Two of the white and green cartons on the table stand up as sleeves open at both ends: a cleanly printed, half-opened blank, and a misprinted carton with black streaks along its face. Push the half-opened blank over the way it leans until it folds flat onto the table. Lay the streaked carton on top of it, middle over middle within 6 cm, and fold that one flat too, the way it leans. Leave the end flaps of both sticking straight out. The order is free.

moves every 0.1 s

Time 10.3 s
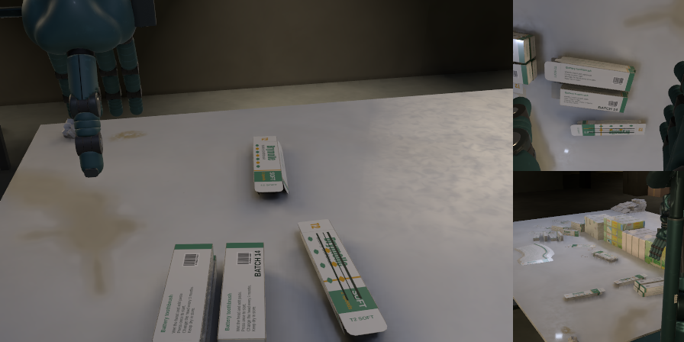C527 R459548373500600500482500598126t500424645i535574647m512574647r488574647l465574647

hold
R501502504500502500500t500503500i500496500m500496500r500496500l500496500
R504505511500506500500t500507500i500493500m500493500r500493500l500493500
R507510522500511500500t500510500i500490500m500490500r500490500l500490500
R511514532500516500500t500510499i500490499m500490499r500490499l500490499
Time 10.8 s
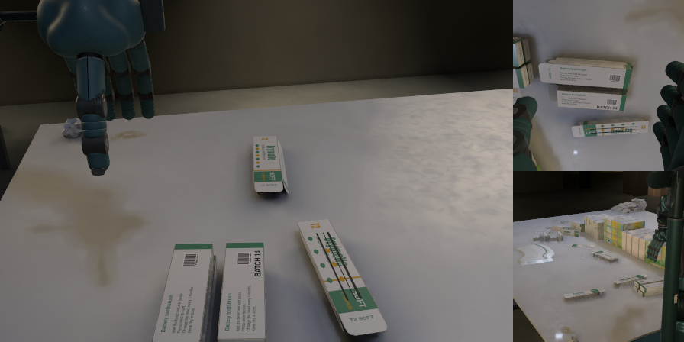C527 R460550377500600500490500599118t500430645i535566647m512566647r488566647l465566647

R513517539500519500500t500509499i500490499m500490499r500490499l500490499
R515519542500521501500t500508500i500490500m500490500r500490500l500490500
R514519543500522501500t500507499i500489500m500489500r500489500l500489500
R515519544500522500500t500507499i500494500m500494500r500494500l500494500
R515519544500522500500t500507499i500495500m500495500r500495500l500495500
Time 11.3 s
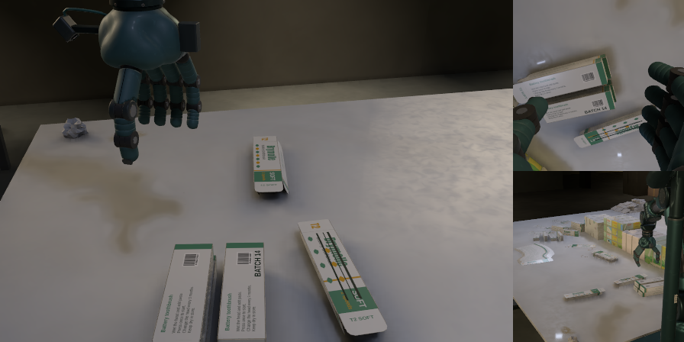C527 R467559399499600499528501596091t500442645i535551646m512551646r488551646l465551646

R515519543500522500500t500508500i500497500m500497500r500497500l500497500
R515519543500522500500t500501500i500497500m500497500r500497500l500497500
R514519543500522500500t500513501i500492500m500492500r500492500l500492500
R514519543500522500500t500501500i500499500m500499500r500499500l500499500
R514519543500522500500t500504500
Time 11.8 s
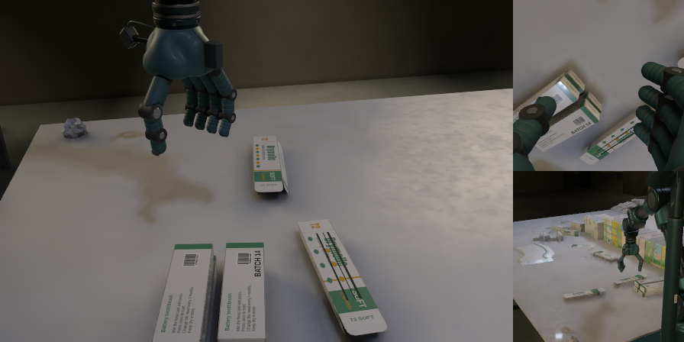C527 R474569420498600499561502579079t500449645i535546647m512546647r488546647l465546647

R515519543500521500500
R515519544500521500500
R515519543500522500500
R514519543500522500500
R514519543500522500500
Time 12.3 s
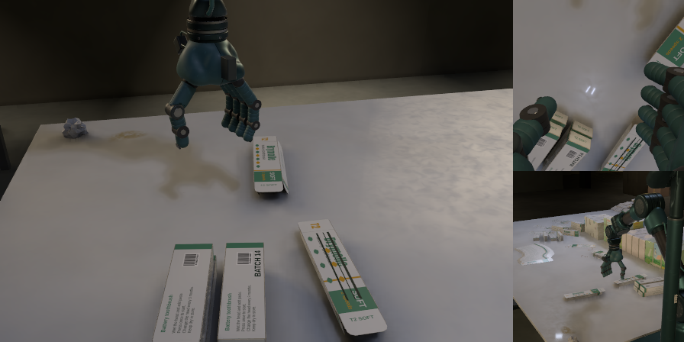C527 R481578441497600499585503552080t500450645i535548646m512548646r488548646l465548646

R514519543500522500500
R515519542500522500500
R515519542500522500500
R515520542500522500500
R514520542500521500500
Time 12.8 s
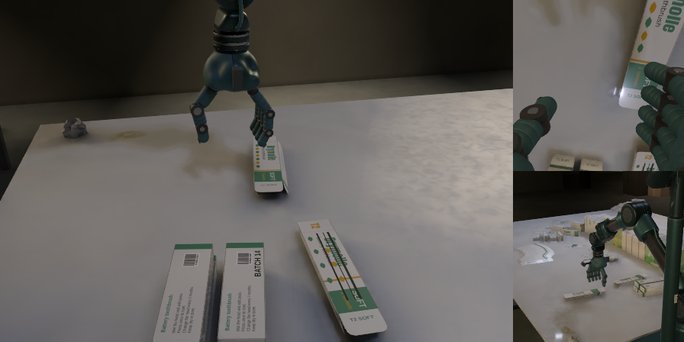C527 R488587462496600499598504517080t500450645i535548646m512548646r488548646l465548646

R513523540500518500500
R513526538500512500500
R510525531500506500500
R508520522
R504512513
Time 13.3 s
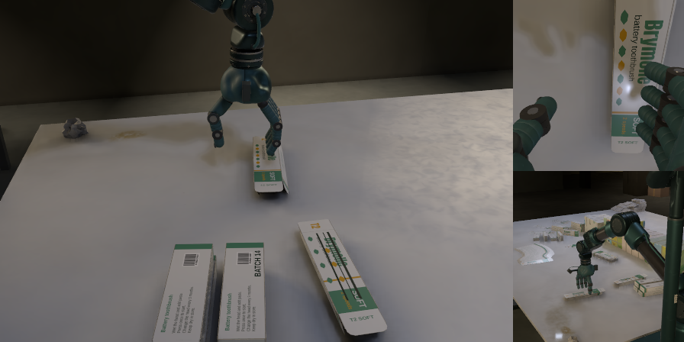C527 R493598477496600499600504503080t500450645i535548646m512548646r488548646l465548646

R502506505
hold
hold
R500501499
R501506499
R501512500500501500500
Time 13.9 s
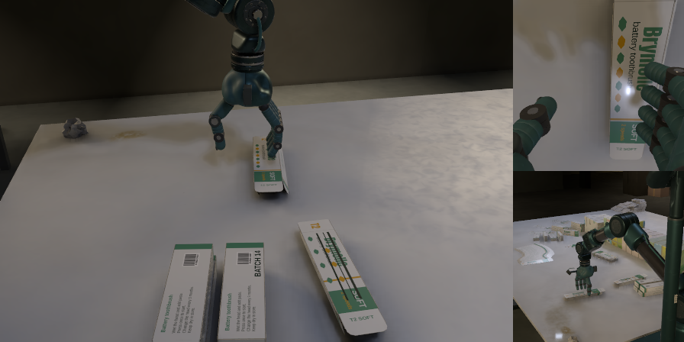C527 R493600478496600500600504503080t500450645i535548646m512548646r488548646l465548646

R499515500
R496515500
R493513500
R491512500
R491512500
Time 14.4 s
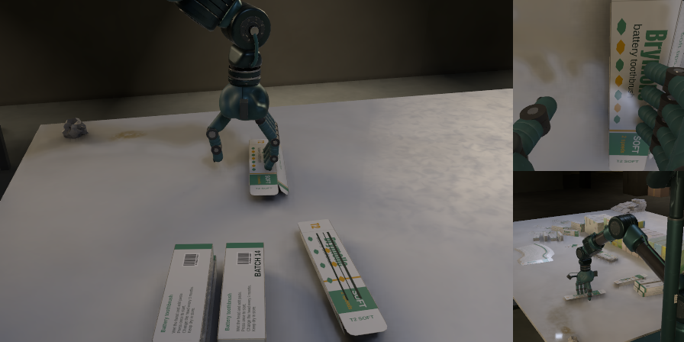C527 R491606478496600500600504502080t500450645i535548646m512548646r488548646l465548646

R493512500
R496512500
R498510500
R499507500
hold
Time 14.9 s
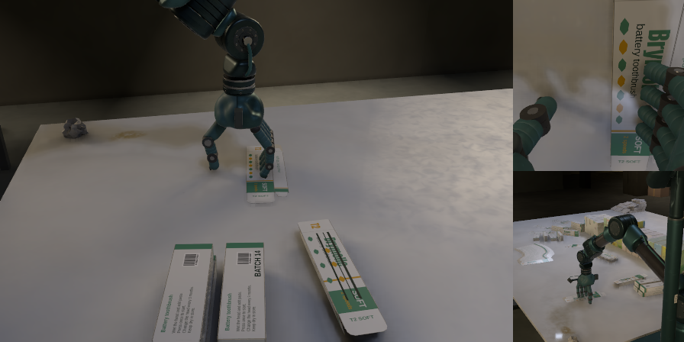C527 R490610478497600500600503502079t500450645i535547646m512547646r488547646l465547646

R499506500500500501500
hold
hold
Ri500501501m500501501r500501501l500501501
R499501499r500502501
R500493498m500502501l500502501
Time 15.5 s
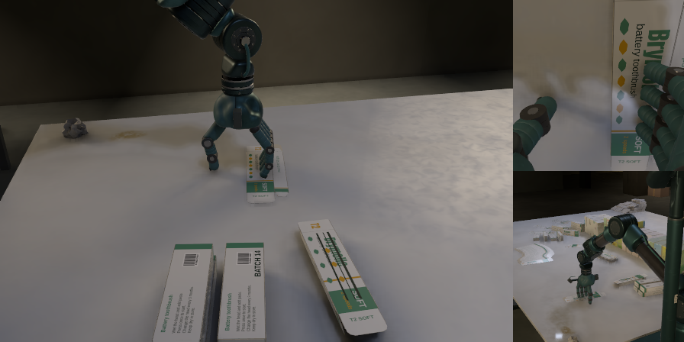C527 R489610478499600500600501502080t500450645i535548647m512548647r488548647l465548647

R501480496i500501500
R504463493m500500499r500500499l500500499
R507456484i500500499r500499499
R512458472500499500500
R517471459500497499500
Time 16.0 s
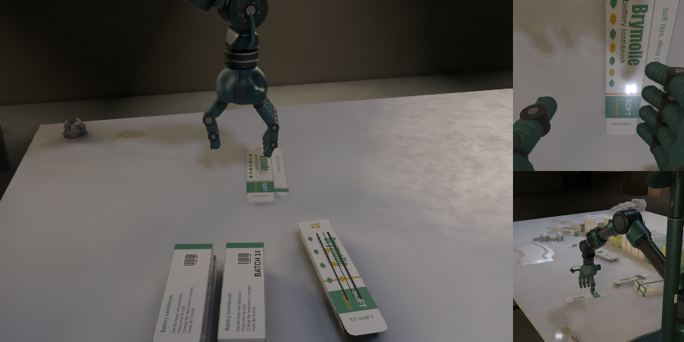C527 R492595472497600500600503502080t500450645i535548646m512548646r488548646l465548646

R521485451500496498500
R522496447500497497500
R523500446500497497500
R523500446500497497500
R523500446500497497500
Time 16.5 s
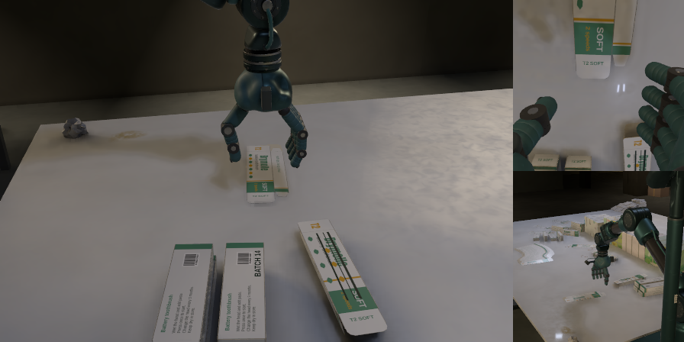C527 R502591450501600500600499508080t500450645i535548646m512548646r488548646l465548646

R523500446500497497500
R523500446500496497500
R523500446500496498500
R522500446500497498500
R523502446500497497500
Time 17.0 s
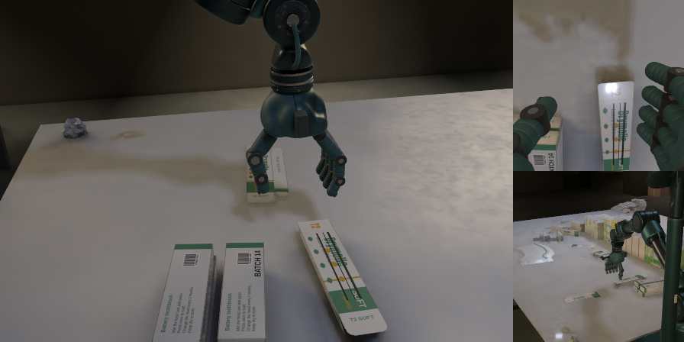C527 R514591421505600501599495514080t500450645i535548646m512548646r488548646l465548646

R523504446500497497500
R522509449500497497500
R520515453
R517518461
R512517472
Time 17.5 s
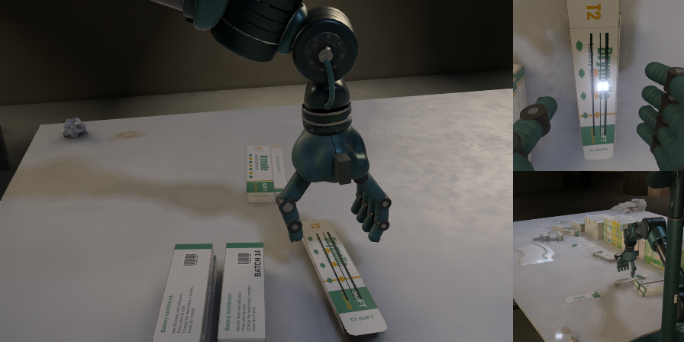C527 R525596397508600502598491517080t500450645i535548646m512548646r488548646l465548646

R507511484
R503505493
hold
R500500500
hold
hold
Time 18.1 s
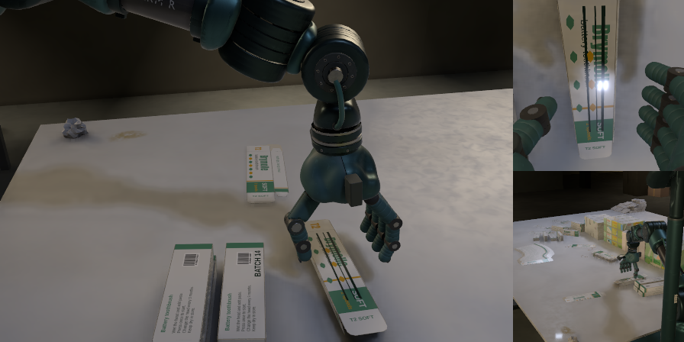C527 R527599393509600502598491517080t500450645i535548646m512548646r488548646l465548646

R500500500
R500503500t500503499i500496500m500496500r500496500l500496500
R500509500t500504499i500495500m500495500r500495500l500495500
R500516500t500504500
R499520500t500503500
R499520500t500501500
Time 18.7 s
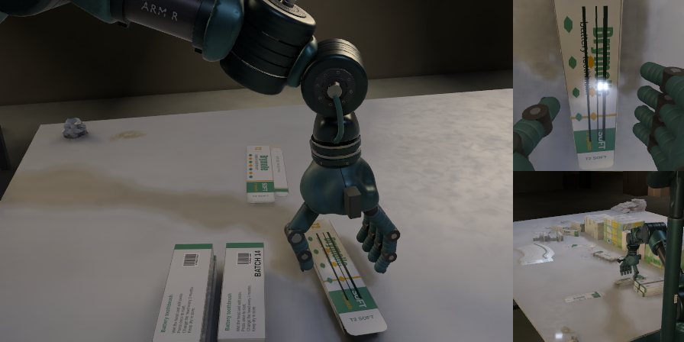C527 R527604393509600502598491517072t500453644i535544646m512544646r488544646l465544646

R500518500t500499500
R500513500i500499500
R500507500t500503500i500498500m500498500r500498500l500498500
Rt500501500i500499500m500499500r500499500l500499500
Rt500502500
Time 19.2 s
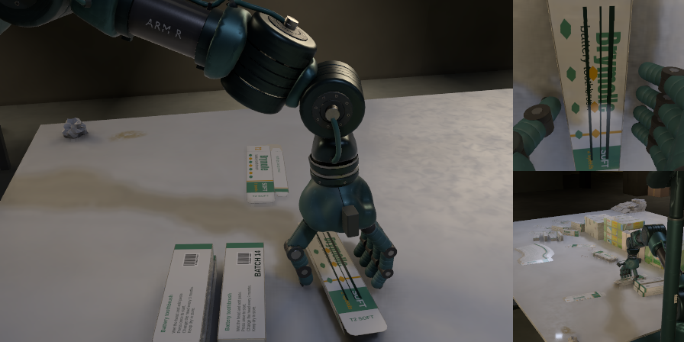C527 R527609393509600502598491517070t500454644i535543646m512543646r488543646l465543646

Rt500503500i500497500m500497500r500497500l500497500
Rt500506500i500493500m500493500r500493500l500493500
Rt500509500i500490500m500490500r500490500l500490500
Rt500512500i500490500m500489500r500490500l500489500
Ri500495500m500495500r500495500l500495500
Rt500505500i500496500m500496500r500496500l500496500
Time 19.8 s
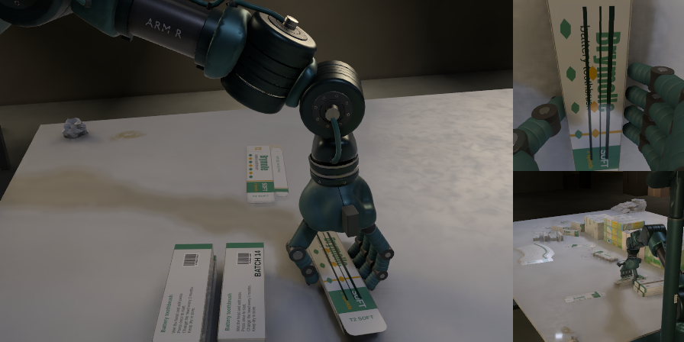C527 R527609393509600502598491517051t500463644i535533646m512532646r488532646l465532646

Rt500501500i500500501m500500501r500500501l500500501
Rt500502499i500499500m500499500r500499500l500499500
hold
Rt500504499m500498499r500498499l500498499
Rm500498500l500498500
Rt500503500i500499500r500498500
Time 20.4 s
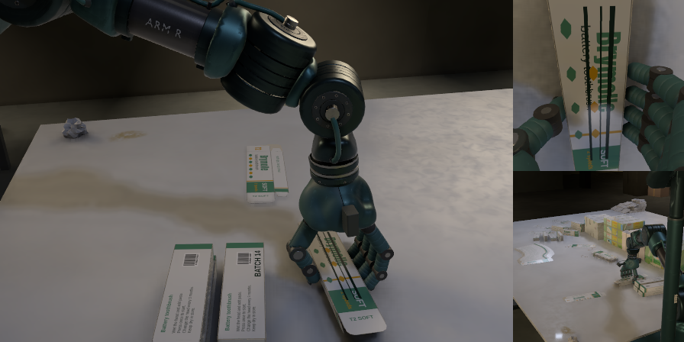C527 R527609393509600502598491517050t500464644i535532646m512532647r488532646l465532647

hold
R500499500
R500493500
R500484502
R499470506
R497462513
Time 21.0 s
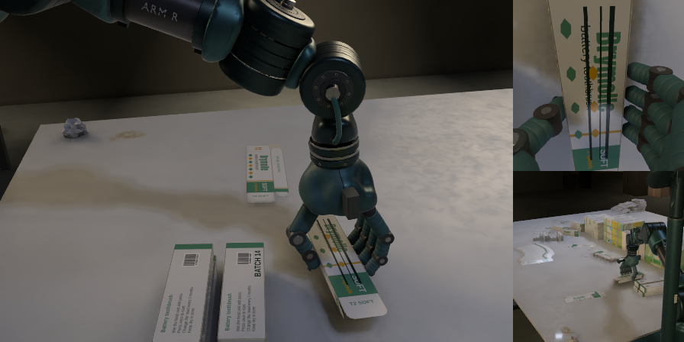C527 R526602394509600502598491517050t500464644i535532647m512532647r488532647l465532647

R493464527500501500500
R490475541500503501500
R488487552500503501500
R487495555500503500500
R486500555500503500500
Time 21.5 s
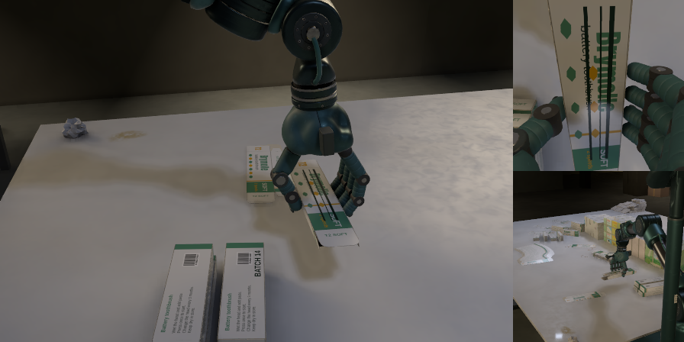C527 R522593413509600501599491514050t500464644i535532647m512532647r488532647l465532647

R486501555500503500500
R487501555500503500500
R487500556500503500500
R486500555500503501500
R486500555500503501500
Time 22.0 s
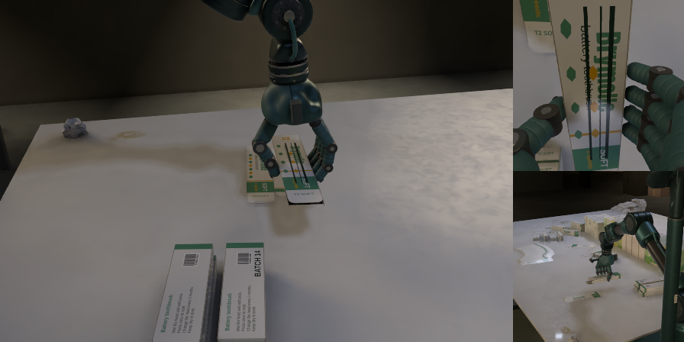C527 R514593442508600500599492508050t500464644i535532647m512532647r488532647l465532647

R487501555501503500500
R487500555501503500500
R487501555500503500500
R487502555500502500500
R489511547500502500500
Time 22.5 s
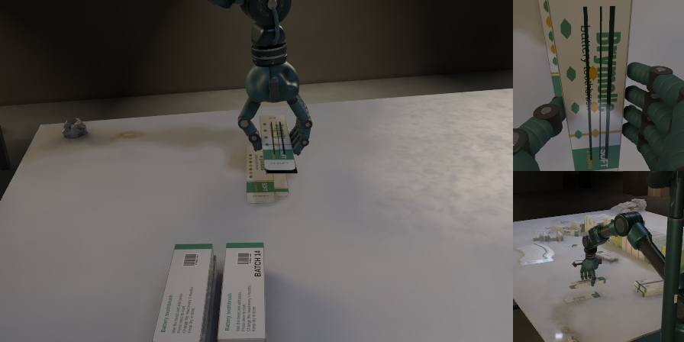C527 R507594469509600500600491503050t500464644i535532647m512532647r488532647l465532647

R491521536
R494531524500501500500
R497534513
R498529505
R499520502501500500500
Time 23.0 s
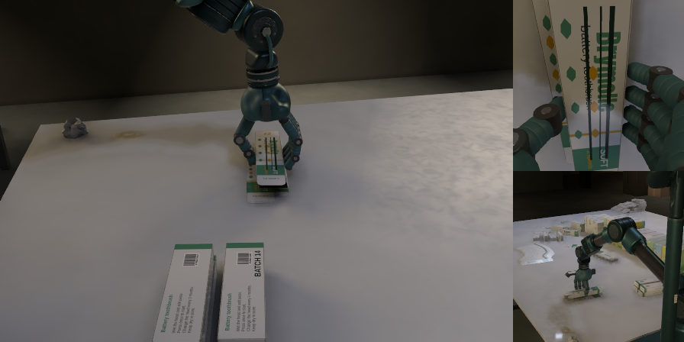C527 R505607478509600500600491502050t500464644i535532647m512532647r488532647l465532647

R500509501
R500504500
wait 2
Rt500502500r500499500
Rt500501500m500499500l500499500
Rt500499500i500501500m500501500r500501500l500501500
hold
Rt500499500i500502500m500502500r500502500l500502500
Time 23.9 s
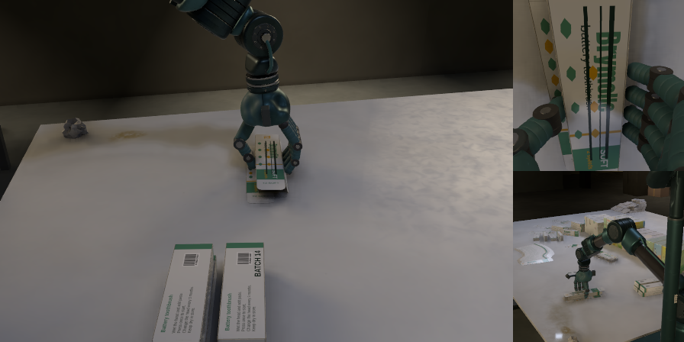C527 R505609478509600501600491502051t500463644i535532647m512532647r488532647l465532647

Rt500498500i500502500
Rt500496500i500504500m500504500r500504500l500504500
Rt500493500i500507500m500508500r500508500l500508500
Rt500495500i500507500
hold
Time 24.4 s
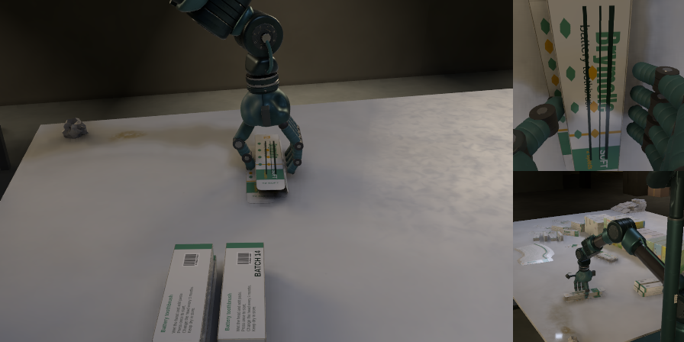C527 R505609478509600501600491502062t500459644i535539647m512539647r488539647l465539647

hold
Ri500501500
R500499500
R499491500499500502500
R496484500499500505500
R488482500500500507500
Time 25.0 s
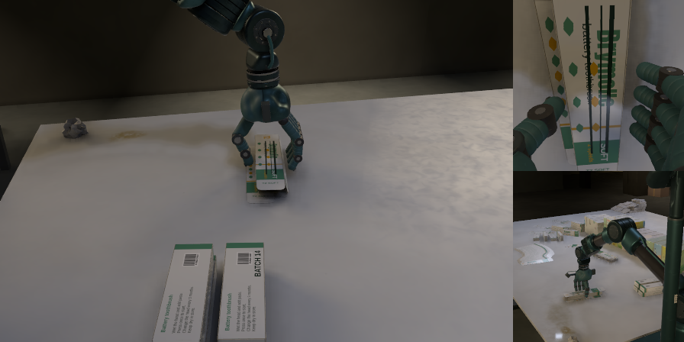C527 R505607478507600500600493502065t500457644i535541647m512541647r488541647l465541647

R481486499500500509500
R479494500500500507500
R481503500500500504500
R483508500
R485509500500500501500
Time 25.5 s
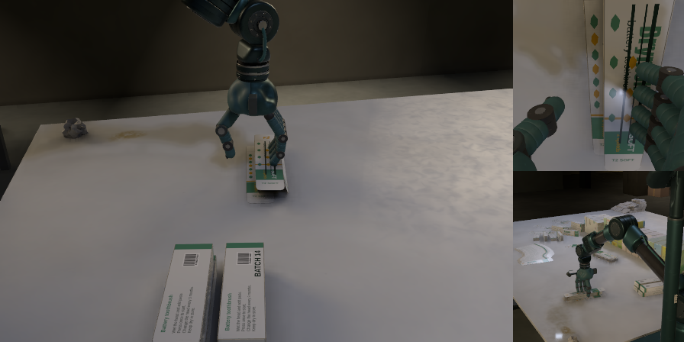C527 R496604478497600500600503502065t500457644i535541647m512541647r488541647l465541647

R488511500
R491514500
R494514500
R497512500
R499508500
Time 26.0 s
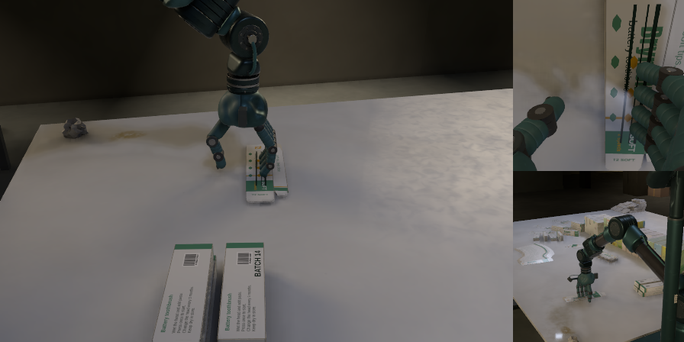C527 R491610478497600500600503502065t500457644i535541646m512541647r488541647l465541647

hold
hold
R499497500
R499488500t500498500i500502500m500502500r500502500l500502500
R498475499t500495500i500505500m500505500r500505500l500506500
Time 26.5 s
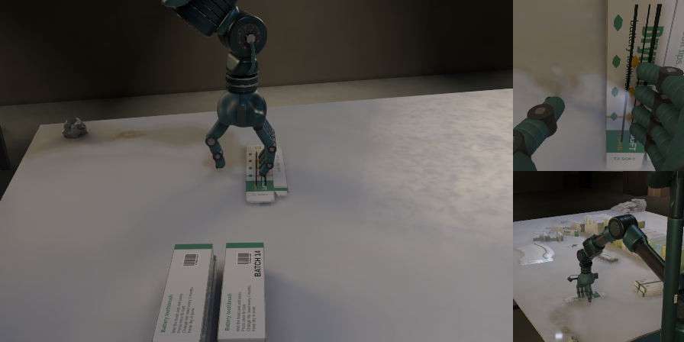C527 R491608478497600500600503502066t500457644i535541646m512541647r488541647l465541647

R495464498t500491500i500508500m500508500r500508500l500508500
R486459495t500489500i500511500m500510500r500511500l500510500
R478458492t500487500i500512500m500511500r500511500l500511500
R473462490t500488500i500510500m500510500r500510500l500510500
R474467491
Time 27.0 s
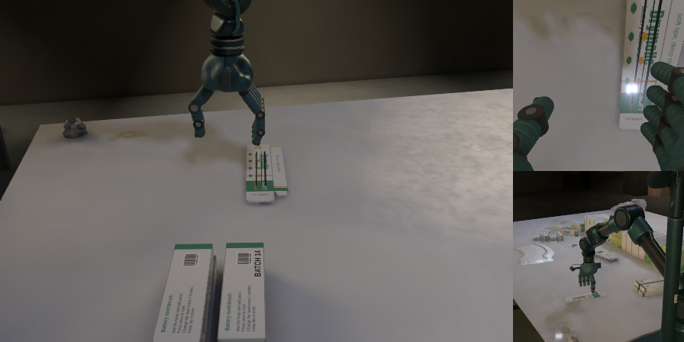C527 R484590475497600500600503502091t500445645i535555647m512554647r488554647l465554647

R479475493
R485482495
R492491497
hold
hold
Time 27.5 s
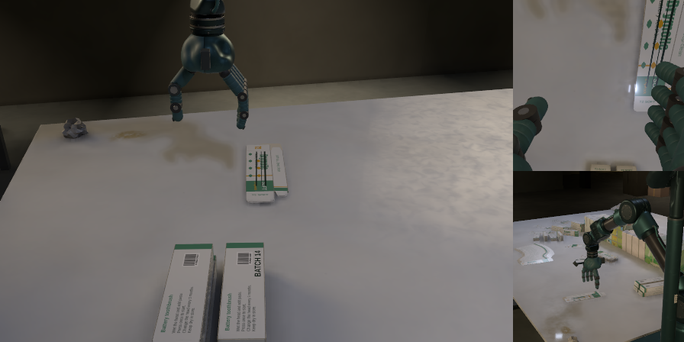C527 R477582472497600500600503502099t500441645i535557647m512558647r488557647l465557647

R500500500
hold
hold
hold
hold
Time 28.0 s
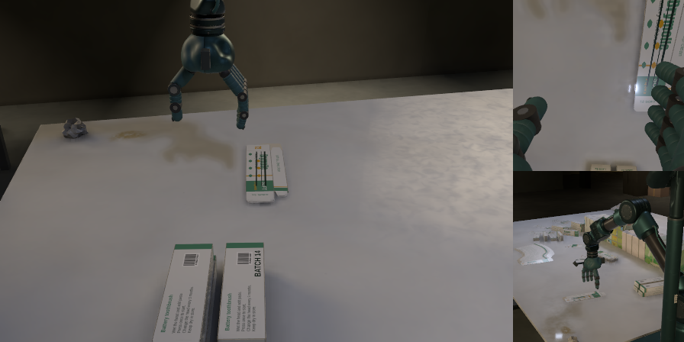C527 R477582472496600500600504502099t500440645i535557647m512558647r488557647l465557647

hold
hold
hold
hold
hold
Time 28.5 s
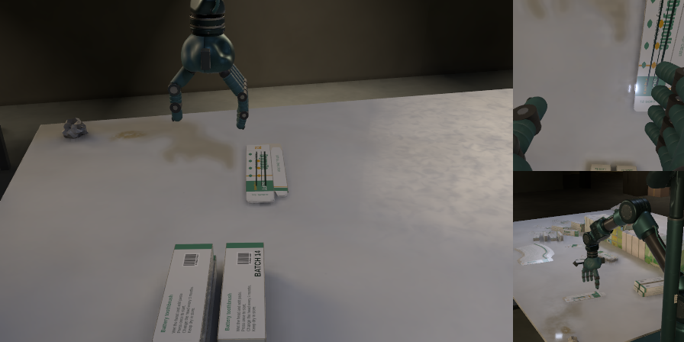C527 R477582472496600500600504502099t500440645i535557647m512558647r488557647l465557647

done
